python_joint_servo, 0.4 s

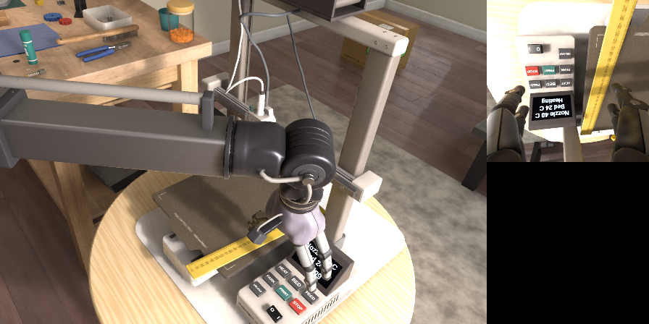R joints -46 269 259 10 -88 -134, 724 759 42, -10 14 -99, -99 -1 10, 126, tips 18 -74 147, 18 74 147, -18 73 146, -18 -74 146. Torso joints 783. Camera 1001 379 603, -57 53 -63, 64 76 6
arm.servo_j([-0.804, 0.269, 0.259, 0.171, -1.541, -2.345])
arm.gripper.move(0.126)
arm.move_thumb(0.018, -0.074, 0.147)
arm.move_index(0.018, 0.074, 0.147)
arm.move_middle(-0.018, 0.073, 0.146)
arm.move_ring(-0.018, -0.074, 0.146)
torso.move(0.783)

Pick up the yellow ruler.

arm.servo_j([-0.883, 0.249, 0.239, 0.018, -1.564, -2.166])
arm.gripper.move(0.100)
arm.move_thumb(0.018, -0.058, 0.147)
arm.move_index(0.018, 0.055, 0.147)
arm.move_middle(-0.018, 0.055, 0.147)
arm.move_ring(-0.018, -0.055, 0.147)
